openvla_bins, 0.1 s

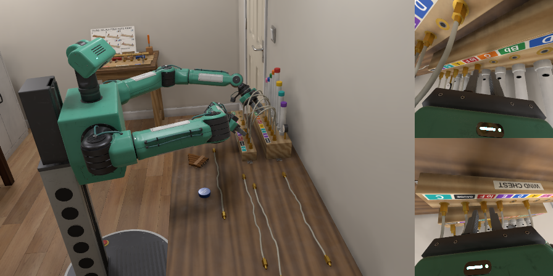R 171 -30 1726, 68 43 59, -40 -44 80, 26. L 283 -142 1841, 63 78 0, 59 -47 65, 26. Base. Camera 921, -6 -87 -49

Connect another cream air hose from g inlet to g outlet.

121 126 118 126 127 128 61 128 120 138 137 113 116 61 128 128 128
